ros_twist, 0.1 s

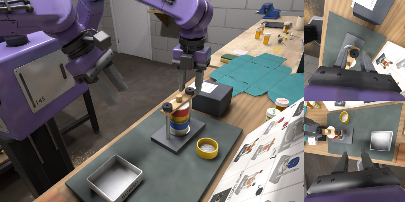R 429 -67 213, 37 20 -91, -5 -97 -23, 40. L 571 108 156, 0 0 -100, 100 -9 0, 40. Base. Camera 685 -425 457, -35 77 -54, 92 38 -6

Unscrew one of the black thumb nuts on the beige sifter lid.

right_twist: {linear: {x: 0.000, y: 0.000, z: 0.000}, angular: {x: 0.00, y: 0.00, z: 0.00}}
right_gripper: {position: 0.040}
left_twist: {linear: {x: 0.003, y: 0.003, z: -0.006}, angular: {x: 0.00, y: 0.00, z: 0.00}}
left_gripper: {position: 0.040}
cmd_vel: {linear: {x: 0.000, y: 0.000}, angular: {z: 0.00}}
